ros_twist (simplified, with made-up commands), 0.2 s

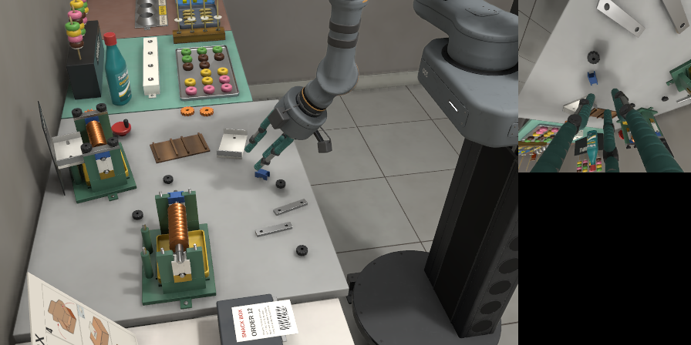R 497 -80 81, 47 -30 -83, 12 95 -28, 40. Base. Camera 649 866 821, -12 -76 -64, -99 16 0

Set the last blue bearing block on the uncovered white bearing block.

twist: {linear: {x: -0.061, y: -0.044, z: -0.032}, angular: {x: 0.01, y: 0.00, z: -0.21}}
gripper: {position: 0.040}
cmd_vel: {linear: {x: 0.000, y: 0.000}, angular: {z: 0.00}}
